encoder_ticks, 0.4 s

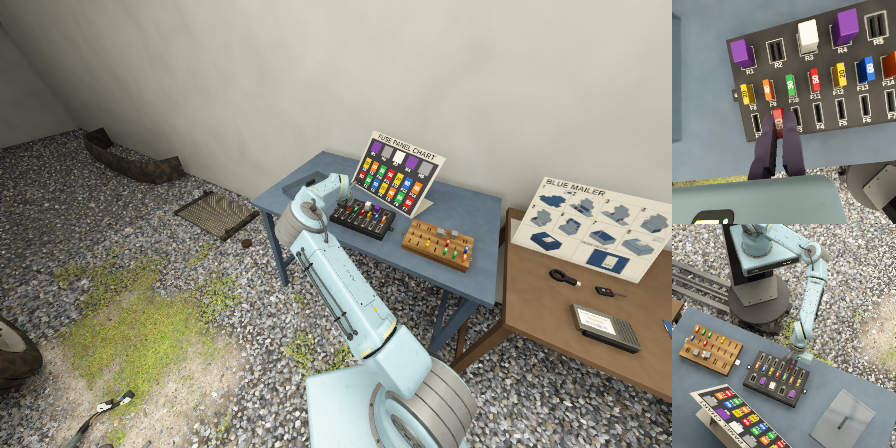R joints -31 70 -62 75 -115 -42 24, 769 -46 108, 42 -38 -82, -67 -75 0, 7. Torso joints 540. Base. Head -12 43. Camera 21 168 713, 72 -15 -68, -20 -98 0
1693,2841,1341,2899,734,1566,2322,7,540,0,0,2048,1917,2536

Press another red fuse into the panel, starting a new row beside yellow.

1692,2904,1323,2783,723,1508,2452,0,540,0,0,2048,1919,2536
